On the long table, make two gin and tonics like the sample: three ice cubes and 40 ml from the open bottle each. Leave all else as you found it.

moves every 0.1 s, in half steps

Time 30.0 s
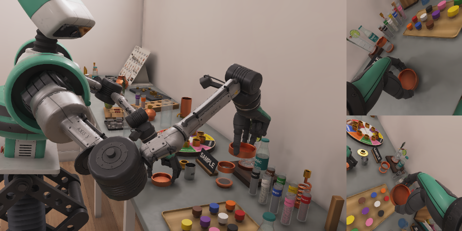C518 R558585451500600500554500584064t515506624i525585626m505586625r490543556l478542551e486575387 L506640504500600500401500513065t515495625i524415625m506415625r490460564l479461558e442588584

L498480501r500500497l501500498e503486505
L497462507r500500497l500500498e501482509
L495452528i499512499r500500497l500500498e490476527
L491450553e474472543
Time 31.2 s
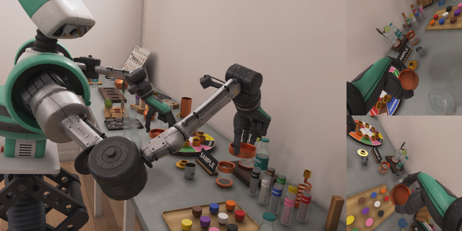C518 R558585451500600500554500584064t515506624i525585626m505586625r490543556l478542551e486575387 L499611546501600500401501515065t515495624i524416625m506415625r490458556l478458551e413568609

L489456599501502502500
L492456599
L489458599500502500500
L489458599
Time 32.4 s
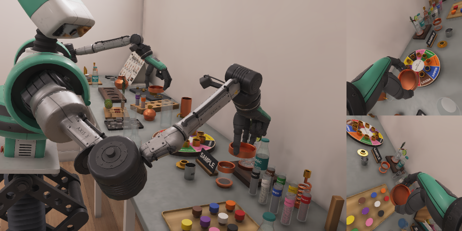C518 R558585451500600500554500584064t515506624i524585626m506586625r490543556l478542551e486575387 L491584607501600500402501520064t515495624i524416625m506415625r490457556l478458551e387557612

L493470552
L495480535500502500500
L497490517
hold
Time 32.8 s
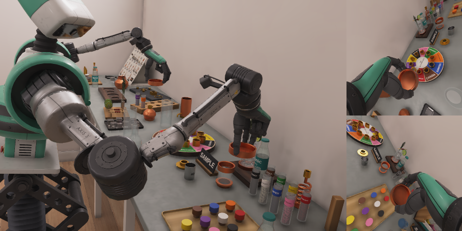C518 R558585451500600500554500584064t515506624i524585626m506586625r490543556l478542551e486575387 L489578617500600500402500522064t515495624i524416625m506415625r490457556l478458551e388557612

hold
hold
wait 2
B500503501
B500507502
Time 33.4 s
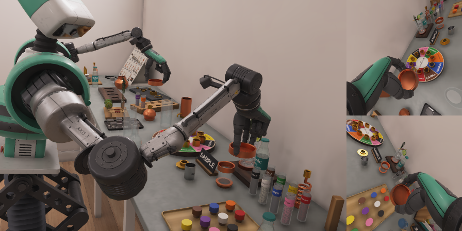C518 R558585451500600500554500584064t515506624i524585626m506586625r490543556l478542551e486575387 L489578617500600500402500522064t515495624i524416625m506415625r490457556l478458551e388557613

B501512503
L496500505 B501517504
B501521506
B501525507
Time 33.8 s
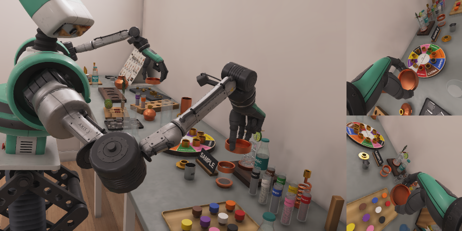C518 R556585460500600500553500585064t515506624i524585626m506586625r490543556l478542551e485575395 L485578625500600500402500520064t515495624i524416625m506415625r490457556l478458551e384557619

L498498501 B501530508
B501535509
B502538511
B502542512
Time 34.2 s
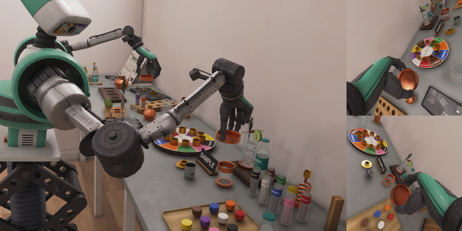C518 R552585477500600500550500587064t515506624i524585626m506586625r490543556l478542551e482575411 L476578641500600500402500517064t515495624i524416625m506415625r490457556l478458551e375557632

B502546513
B502550513
B502552514
B502555515
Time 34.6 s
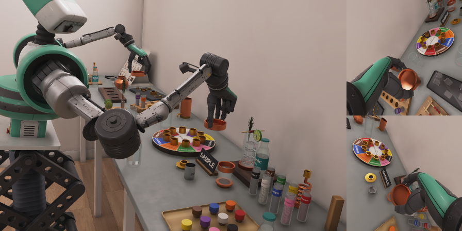C518 R544585504500600500547500588064t515506624i524585626m506586625r490543556l478542551e478575434 L462578664500600500401500513064t515495624i524416625m506415625r490457556l478458551e362557651

B502558516
B502561516
B502562517
B502564518
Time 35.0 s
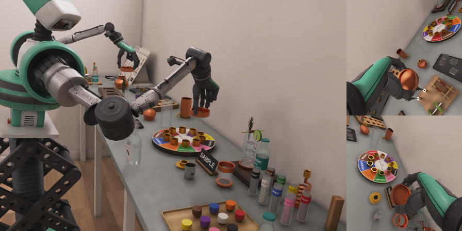C518 R533585535500600500542500591064t515506624i524585626m506586625r490543556l478542551e470575463 L443578691500600500400500509064t515495624i524416625m506415625r490457556l478458551e344557673

B502565518
B502566518
B502567518
B502567518
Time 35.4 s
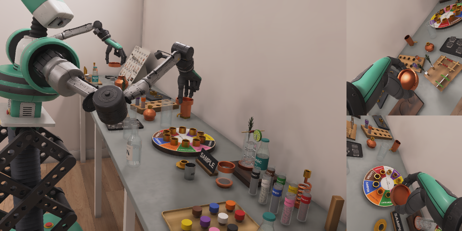C518 R520585569500600500537500593064t515506624i524585626m506586625r490543556l478542551e461575493 L421578720500600500400500503064t515495624i524416625m506415625r490457556l478458551e323557696

B503567518
B503567519
B502566518
Rt502523498i498489499 B502564518
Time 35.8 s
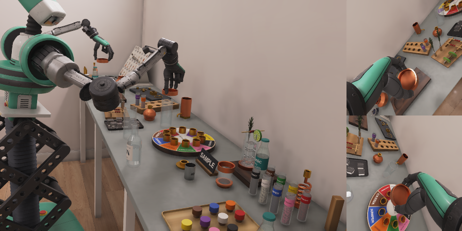C518 R504585603500600500532500595064t515506624i524585626m506586625r490543556l478542551e450575524 L397578748500600500400500497064t515495624i524416625m506415625r490457556l478458551e300557719

B502563517
B502562517
B502559516
B502557516
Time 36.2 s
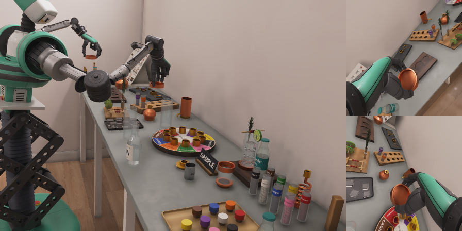C518 R488585634500600500527500596064t516506625i524585625m506585625r490543556l478542551e438575552 L373578773500600500400500492064t515495624i524416625m506415625r490457556l478458551e279557738

B502554515
B502551514
B502548513
B502545512
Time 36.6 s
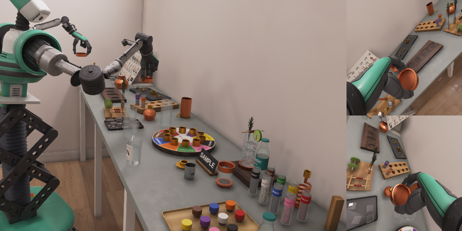C518 R475585656500600500523500597064t516506625i524585625m506585625r490543556l478542551e427575574 L355578790500600500401500488064t515495624i524416625m506415625r490457556l478458551e259557754

B502541511
Rt500523498 B501536510
B501532509
B501528508
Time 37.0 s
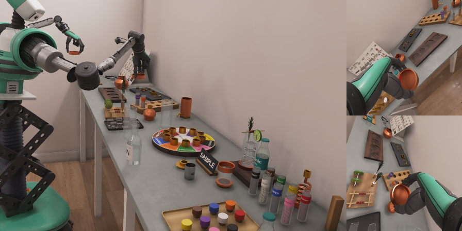C518 R462585676500600500520500598064t516506624i524585625m506585625r490543556l478542551e418575590 L337578806500600500401500485064t515495624i524416625m506415625r490457556l478458551e245557765

B501524506
B501519505
B501515504
B501510503
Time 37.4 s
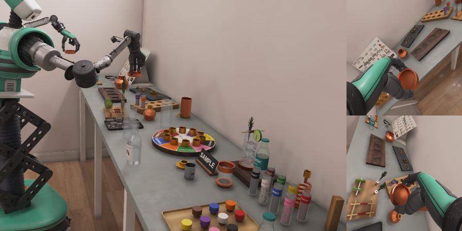C518 R455585685500600500518500598064t516506624i524585625m506585625r490543556l478542551e413575599 L329578813500600500401500483064t515495624i524416625m506415625r490457556l478458551e238557770

hold
hold
hold
hold
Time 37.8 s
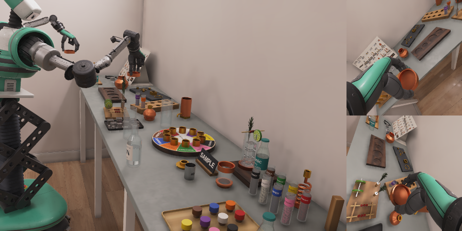C518 R455585686500600500518500598064t516506624i524585625m506585625r490543556l478542551e413575600 L328578814500600500401500483064t515495624i524416625m506415625r490457556l478458551e237557771

hold
hold
hold
hold
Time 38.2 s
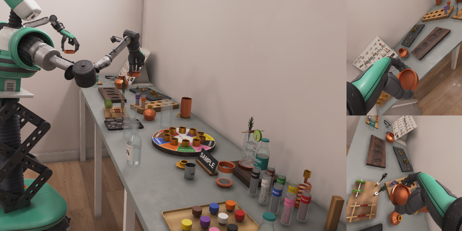C518 R455585686500600500518500598064t516506624i524585625m506585625r490543556l478542551e413575600 L328578814500600500401500483064t515495624i524416625m506415625r490457556l478458551e237557771

L503500498
L521514495
L545530490
L566544485500502500500
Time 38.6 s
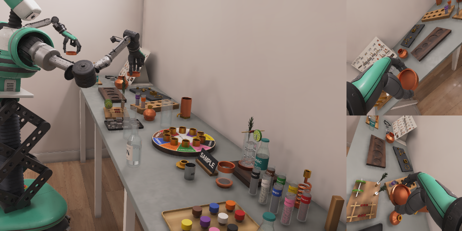C518 R455585686500600500518500598064t516506624i524585625m506585625r490543556l478542551e413575600 L331580813500600500401500483064t515495624i524416625m506415625r490457556l478458551e240558772

Rt499523498 L579552481
L587556478
L588556479500502500500
L587556485
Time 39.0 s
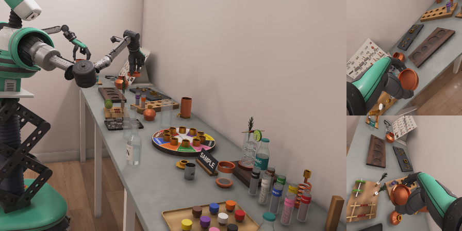C518 R455585686500600500518500598064t514506624i524585625m506586625r490543556l478542551e413575600 L351593809500600499401500484064t515495624i524416625m506415625r490457556l478458551e252563776

L587558488
L588558487502502499500e569518505
Rt502523498 L587558485
L587556485
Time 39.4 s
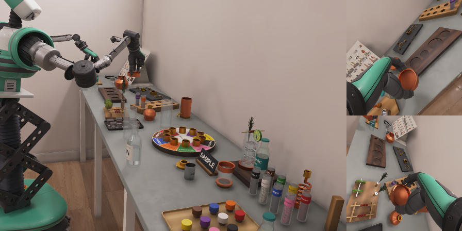C518 R455585686500600500518500598064t514506624i524585625m506586625r490543556l478542551e413575600 L368605807500600500401500486064t515495624i524416625m506415625r490457556l478458551e268567777

L587558485
L586558486
L581560487502502499500
L570554488
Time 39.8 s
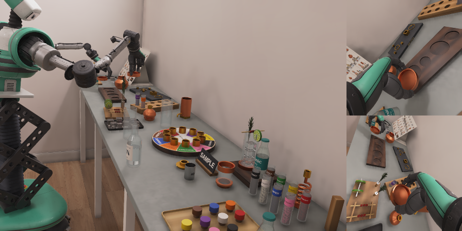C518 R455585686500600500518500598064t515506624i524585625m506586625r490543556l478542551e413575600 L389620803500600500401499487064t515495624i524416625m506415625r490457556l478458551e286573774

L552546490
L531538495
L512530499
L503516500
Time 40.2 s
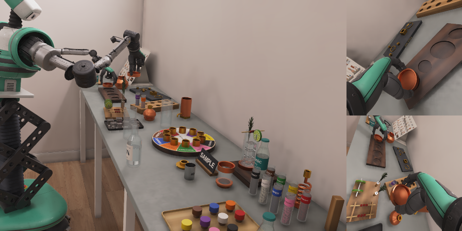C518 R455585686500600500518500598064t515506624i524585625m506586625r490543556l478542551e413575600 L397629802500600500401500487064t515495624i524416625m506415625r490457556l478458551e295576771

hold
hold
hold
L502508506497500500500
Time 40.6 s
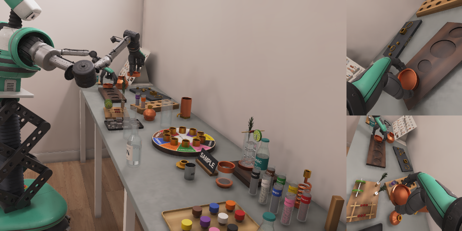C518 R455585686500600500518500598064t515506624i524585625m506586625r490543556l478542551e413575600 L397629802500600500401500487064t515495624i524416625m506415625r490457556l478458551e295576770

L505520511
L506524508497500500500
L502520503t500482500i499509500m501508499
L500512500t500494500i500503500m500503500
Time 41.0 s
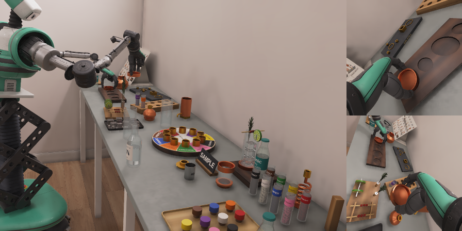C518 R455585686500600500518500598064t515506624i524585625m506586625r490543556l478542551e413575600 L399635804500600498401500487065t515496625i524415626m506415625r490457556l478458551e299578768

L500504500t500501500i500499500m500499500
Lt500501500i500499500
Lt500501500i500498500m500498500
Lt500502500i500498500m500498500
Lt500505500i500493500m500493500r500501501l500501501
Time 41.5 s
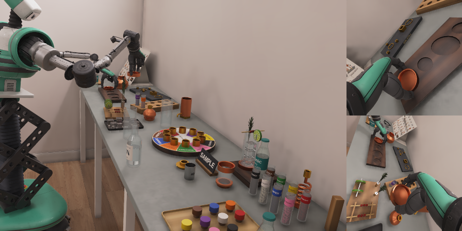C518 R455585686500600500518500598064t515506624i524585625m506586625r490543556l478542551e413575600 L399635804500600498401500487070t515498624i524413626m506413625r490457556l478458551e299578768

Lt500507500i500490500m500490500r500501502l500500503
R499496508 L500492500t500504500r500502506l500501504
R494492529 L500472500t500501500r500501504l501502506e497482507
R489486554 L494458502t500495500i500503500m500503500r500501507l501502506e488476514
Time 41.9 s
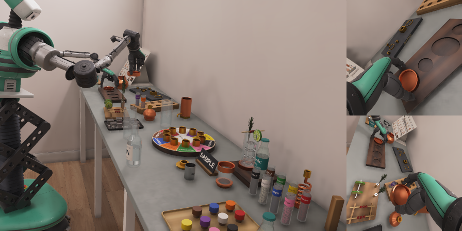C518 R455584689500600500518500598064t515506624i524585625m506586625r490543556l478542551e413575602 L399632804500600498401500487086t515504624i524403626m506403625r490459561l478459556e298577769

R487482578 L478454503t500495501i500502500m500503500
R479486595500498500500 L457456506t500499500i499500500m500501500
R472502598 L435450512t500498500i500501500m500501500
R464522594 L419448513t501490501i500505501m500505500r500500499l501500498
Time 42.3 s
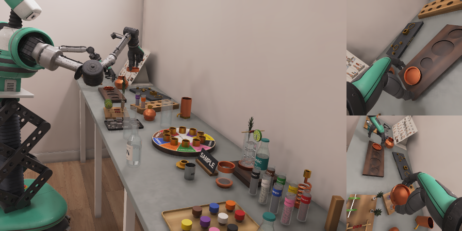C518 R450583708500600499517501599064t515506624i524585625m506586625r490543556l478542551e417577620 L390622805500600499401500487080t515500625i523405626m506406625r490459566l478460560e288573774

R458536586 L412446513t500499500i500502500m500502500r500500501l500501500
R458546579 L410446515498498501500t500495500i500503500m500503500r500500499l500500499
R457554574502498499500 L410448515t500504499i500499499m500498500r500500501l500500501
R454558574 L412450513
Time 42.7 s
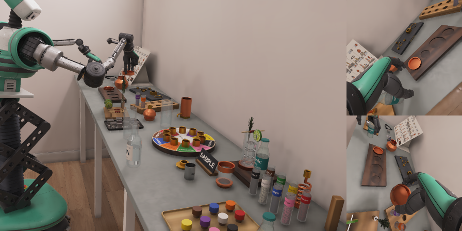C518 R441593726500600500516500599064t515506624i524585625m506586625r490543556l478542551e416582631 L371611808501600499401500486071t515495625i524409626m506409625r490460565l478461559e269570777

R453560572 L412450513
R452560571 L410446512501498502500e423470495
R451560569501498502500 L410444512t500501500
R451560569 L412444511
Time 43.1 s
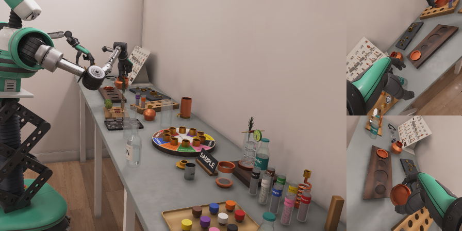C518 R430606742500600500515500599064t515506624i524585625m506586625r490543556l478542551e412588641 L352599810500600500401500484076t515499624i524408625m506407625r490460566l479461560e252564776

R451558569 L413444512
R449554570 L418446512498498501500
R448550571502498499500 L426452510
R451544566 L440460508
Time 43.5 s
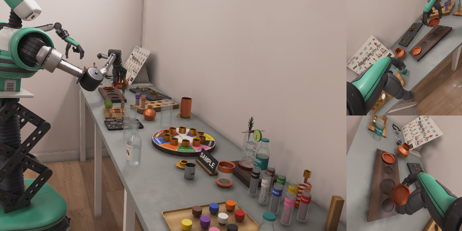C518 R419618757499600500514500599064t515506624i524585625m506586625r490543556l478542551e406592652 L334588813500600499401500483077t515499624i524408625m506407625r490460566l479461560e239560772

R459538553 L456472507500500500500
R471534538 L473482504
R485532520 L488490501
R496524505 L497496500
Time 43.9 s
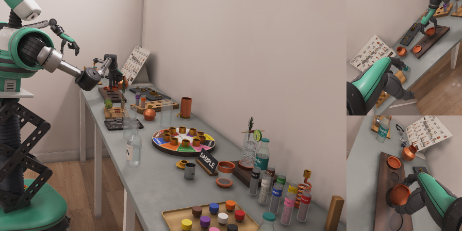C518 R412626766500600500514500599064t515506624i524585625m506586625r490543556l478542551e401594659 L327584814500600500401500483077t515499624i524408625m506407625r490460566l479461560e235558770

R500512500
hold
hold
hold
hold
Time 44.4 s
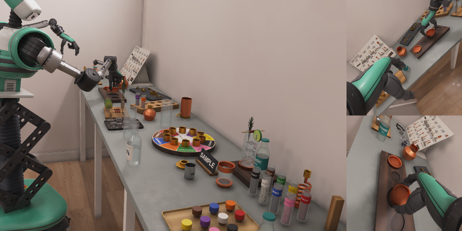C518 R412628766500600500514500599064t515506624i524585625m506586625r490543556l478542551e401594659 L327584814500600499401500483077t515499624i524408625m506407625r490460566l479461560e235558770

R500498497
L500500497
R502498499
hold
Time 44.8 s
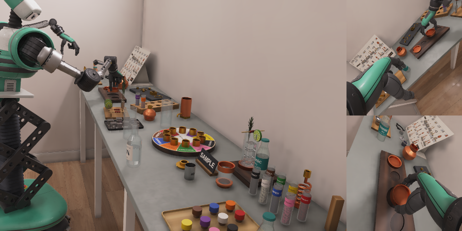C518 R412628766500600500514500599064t515506624i524585625m506586625r490543556l478542551e401594659 L327584813500600499401500483077t515499624i524408625m506407625r490460566l479461560e235558770

hold
R497512500497498500500t502523499
R496528501
R496532501e498504497
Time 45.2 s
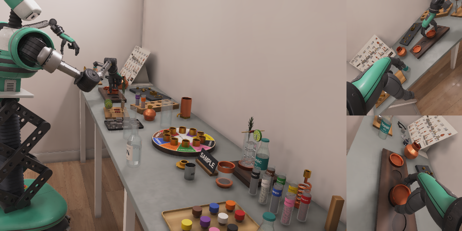C518 R412631766500600499513501599064t516505625i524585625m506585625r490543556l478542551e400595659 L327584813500600499401500483077t515499624i524408625m506407625r490460566l479461560e235558770

R497528500t501517500i499492500m500492499
R500518500t500506500i500497500m500497500
Rt500499500i500501500m500501500
Rt500499500i500501500m500501500
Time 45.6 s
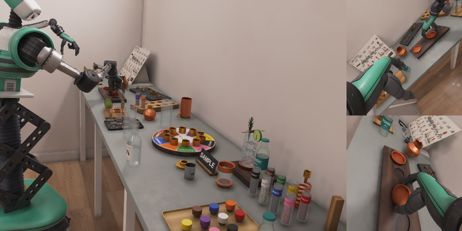C518 R412636766500600499513501599067t516504625i524586625m506586626r490543556l478542551e400595659 L327584813500600499401500483077t515499624i524408625m506407625r490460566l479461560e235558770

Rt500499500i500502500m500502500
Rt500498500i500502500m500502500
Rt500495500i500507500m500506500r500499501l500499501
Rt500493500i500510500m500509500r500499504
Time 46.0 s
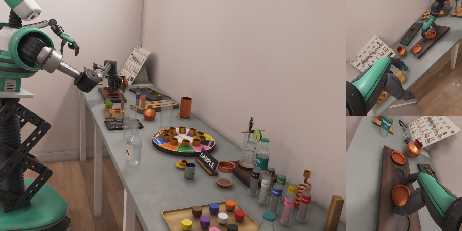C518 R412635766500600499513501599077t516499625i524591626m506591626r490542557l478541551e400595659 L327584813500600499401500483077t515499624i524408625m506407625r490460566l479461560e235558770

Rt500496500l500499504
Rr500499507l500499504
R500490497t499505500i499494500m500494500r500499507l501499507
R499470498t499510500i499488500m500489500
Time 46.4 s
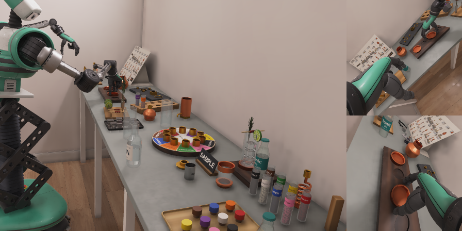C518 R412634766500600499513501599078t515500625i524593626m506593626r490541565l479539558e400595659 L327584813500600499401500483077t515499624i524408625m506407625r490460566l479461560e235558770

R501452492t500510500i500489500m500489500
R510448476t500509500i500489500m501488500
R519446455t500509500i500489500m501488500
R528440432500502500500t500509500i500494500m500495500 L502498499
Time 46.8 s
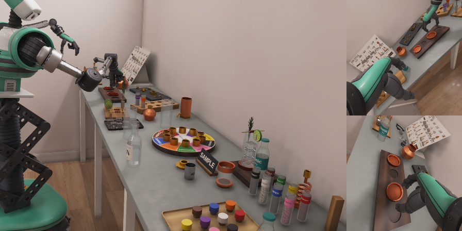C518 R414622759500600499513501599051t515512625i524578626m507577626r490541566l479539559e404593655 L327584813500600499401500483077t515499624i524408625m506407625r490460566l479461560e235558770

R533436418t500509500i500495500m500495500
R535436414500502500500t500502499m500496499r500500499
R533438415m500498500r500499500
R534436417t500501500i500499500m500499500
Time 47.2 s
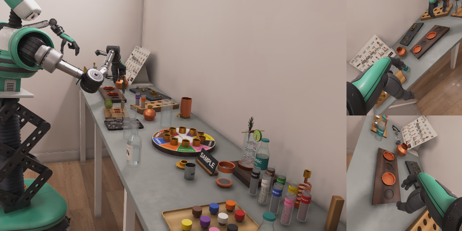C518 R422608741501600500515500599043t515516624i524575626m507574625r490540566l479539559e410591640 L327584813500600499401500483077t515499624i524408625m506407625r490460566l479461560e235558770

R536432419498502501500t500509499i500496499m500496499r500500499l500500499
R537430420t500501500i500499500m500500499r499500500l500499500
R540434418t500500501i500501500m500501500
R543438418t500498501r500500501l500500501
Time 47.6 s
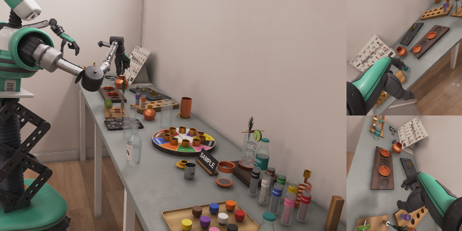C518 R431594723501600500516500599040t515519625i524574625m507574625r490540566l479539559e414585628 L327584813500600499401500483077t515499624i524408625m506407625r490460566l479461560e235558770

R546446416e511468439
R553458411500502500500
R557472408
R559486410
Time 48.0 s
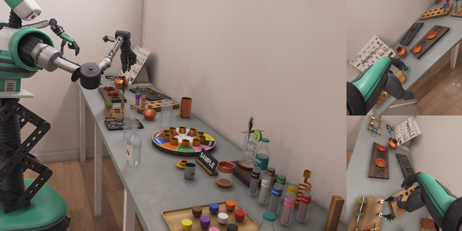C518 R441587707501600500516500599040t515519625i524574625m507574625r490540566l479539560e415580613 L327584813500600499401500483077t515499624i524408625m506407625r490460566l479461560e235558770

R556494414
R552498421498502501500
R543498436
R531494454
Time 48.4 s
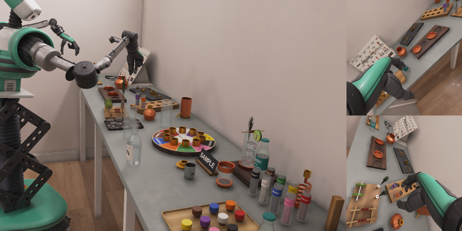C518 R453586688500600500517500598040t515519625i524574625m507574625r490540566l479539560e413576602 L327584813500600499401500483077t515499624i524408625m506407625r490460566l479461560e235558770

R516492471
R506494488500500500500
hold
hold
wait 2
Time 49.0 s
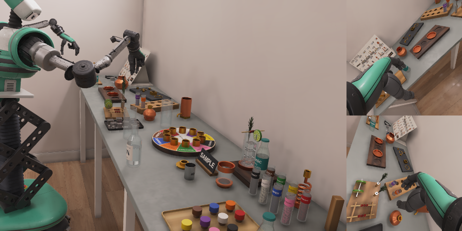C518 R455585686500600500517500598040t515519625i524574625m507574625r490540566l479539560e413575600 L327584813500600499401500483077t515499624i524408625m506407625r490460566l479461560e235558770

B500498498
B499492493
B498482484
B496472475
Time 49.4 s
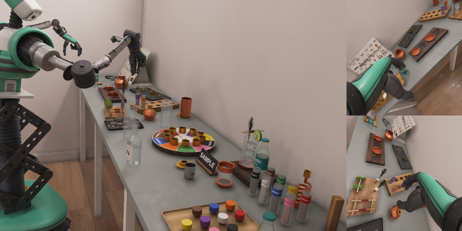C518 R458584678501600499521500598040t515519625i524574625m507574625r490540566l479539560e414575594 L335585809500600499401500486077t515499624i524408625m506407625r490460566l479461560e240558769

B495464467
B494457461
B493452456
B492449452
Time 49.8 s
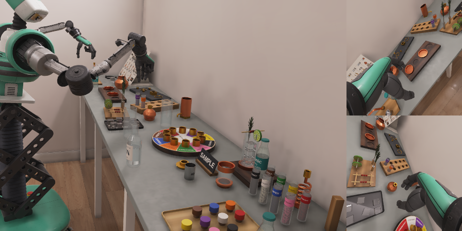C518 R471585641500600500533500595040t515519625i524574625m507574625r490540566l479539560e416575567 L366584787500600499400500499077t515499624i524408625m506407625r490460566l479461560e264558760

B491447450
B491447451
B492449453
B493453457
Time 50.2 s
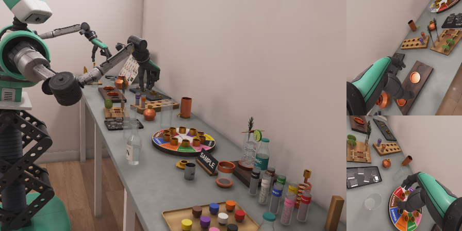C518 R480585596500600500546500589040t515519625i524574625m507574625r490540566l479539560e414575531 L397584756500600500401500514077t515499624i524408625m506407625r490460566l479461560e292558745

B494459462
B495466469
B497474476
B498484485
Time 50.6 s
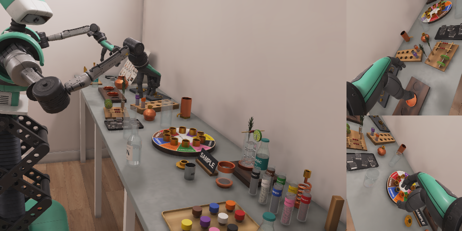C518 R482585569500600500554500584040t515519625i524574625m507574625r490540566l479539560e411575508 L413584735500600500402500522077t515499624i524408625m506407625r490460566l479461560e310558732

B499494493
hold
hold
hold
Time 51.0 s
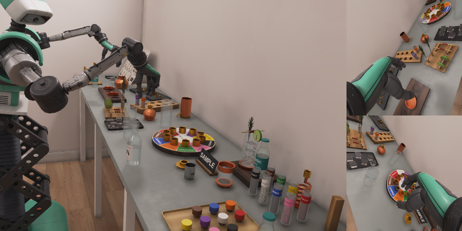C518 R482585569500600500554500584040t515519625i524574625m507574625r490540566l479539560e410575505 L414584736500600499403500523077t515499624i524408625m506407625r490460566l479461560e312558731

hold
hold
hold
hold
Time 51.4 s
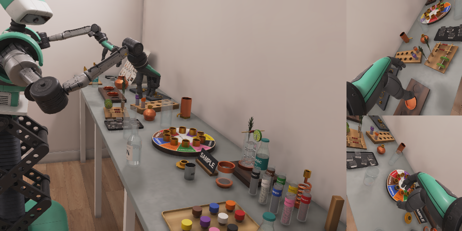C518 R482585568500600500554500584040t515519625i524574625m507574625r490540566l479539560e410575505 L414584735500600500403500523077t515499624i524408625m506407625r490460566l479461560e312558731

hold
hold
L510500473496498501500
L521502443488496501500
